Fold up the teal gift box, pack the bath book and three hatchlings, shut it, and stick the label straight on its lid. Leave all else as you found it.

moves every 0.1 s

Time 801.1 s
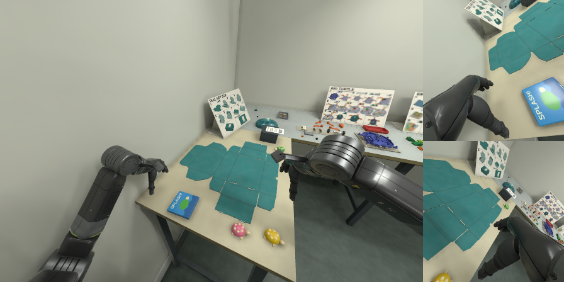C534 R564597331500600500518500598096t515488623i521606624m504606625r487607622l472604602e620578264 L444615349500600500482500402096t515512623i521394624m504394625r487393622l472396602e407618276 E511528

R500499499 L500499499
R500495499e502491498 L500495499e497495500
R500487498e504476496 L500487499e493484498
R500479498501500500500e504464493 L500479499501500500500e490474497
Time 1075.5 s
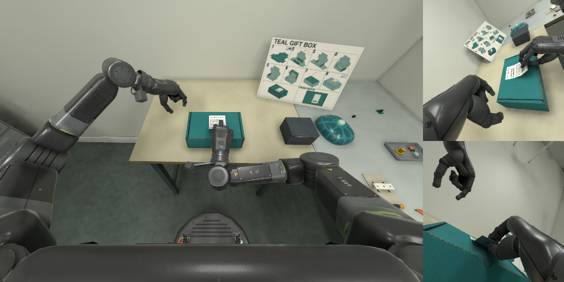C556 R508614344504550586509414550000t514541624i525550626m506553625r490543556l478542550e583601291 L470599358512599509414514450027t515482625i515424625m507456575r490460566l479461560e394579287 E500552

L546507506501511506500
L544507505501511505500
L544507505501511505500
L544508505501511505500
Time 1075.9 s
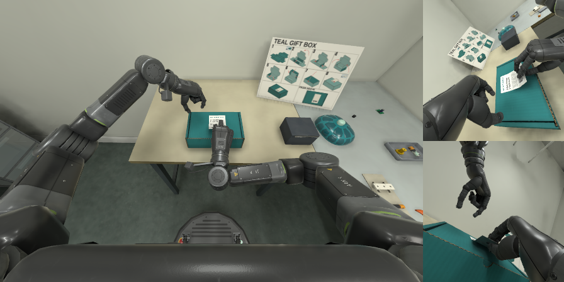C556 R508614344504550586509414550000t514541624i525550626m506553625r490543556l478542550e583601291 L487602361506600508407508465027t515482625i515424625m507456575r490460566l479461560e408579297 E500552

L544508505501512505500
L544508505501511505500
L541510504501510505500
L531514503501508504500
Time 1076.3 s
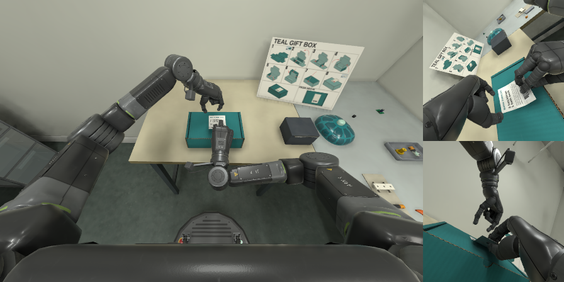C556 R508614344504550586509414550000t515541624i525550626m506553625r490543556l478542550e582601291 L504607363500600508402501480027t515482625i515424625m507456575r490460566l479461560e424578305 E500552

L519519501500505502500
L509520500
L503520499500501500500
L500515499
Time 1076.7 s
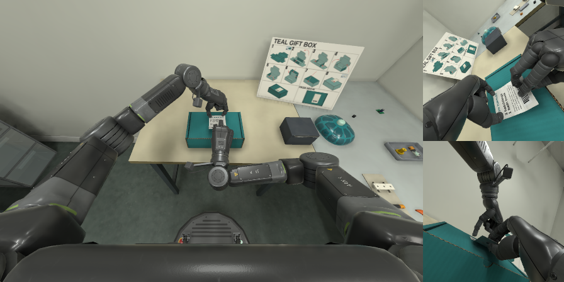C556 R508614344504550586509414550000t514541624i525550626m506553625r490543556l478542550e582601291 L508615363499600508401500483027t515482625i515424625m507456575r490460566l479461560e430581305 E500552

L499509499501500500500
Rm500490494 L499506499
L499509499t500499499
hold
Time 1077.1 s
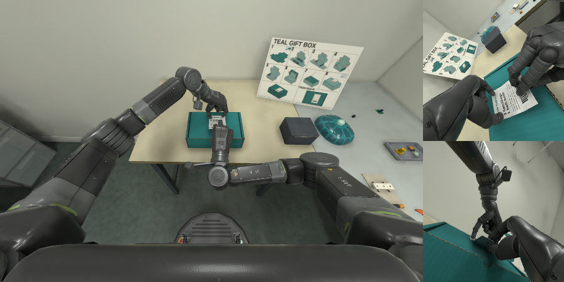C556 R508614344504550587509414549000t515541624i525550626m507552624r490543556l478542550e582601291 L508617364499600509401500483028t515483624i515425625m507456575r490460566l479461560e430582305 E500552

hold
Lt501498500
hold
Lt501497500
Rt501509497i498495498m499495497
R499498499t499500500i500499500m500499500
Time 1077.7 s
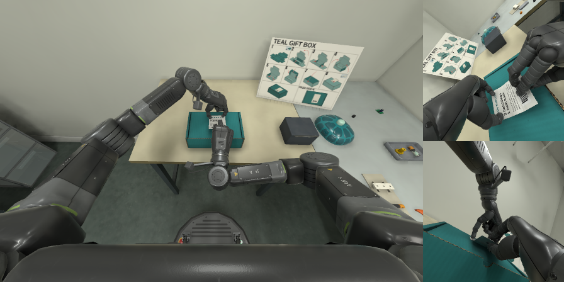C556 R508614344504550586509414550000t515541624i525551626m508552624r490543556l478542550e582601291 L508617364499600509401501483028t515484624i515425625m507456575r490460566l479461560e430582305 E500552

Rt500499500i500501500m500501500 Lt501496500
Rt500498500i500502500m500502500
R500498500t501498500i500504500m500503500
R500497500t501498500i501505500m500503500 Li500499500
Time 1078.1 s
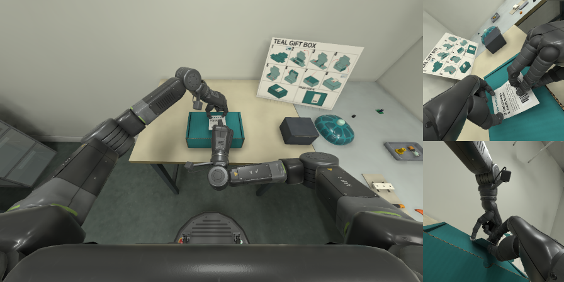C556 R508614344504550586509414550000t514537624i524550626m508555624r490543556l478542550e582601291 L508617364499600509401501483028t515483624i515424625m507456575r490460566l479461560e430582305 E500552

Rt501492499i501515499m500508500r500500503l500499503 Lt501496500
R500498499t502489500i501515500m499509501r500499503 Lt501495501
R500498499t502489500i499508499r500498507l501498506 Li500499501
Rt502493500i499504500r500499504l501499503
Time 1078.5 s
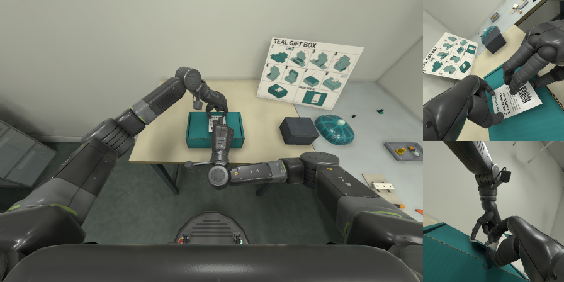C556 R508613344504550587509414549022t514527624i524563626m507564625r490541560l478540554e583601291 L508617364499600509401500483027t515483625i515424625m507456575r490460566l479461560e430582305 E500552

L499508499t502495500
Rr500500502l500500502
Lt502495499i500499500
Rt502501500r500500502
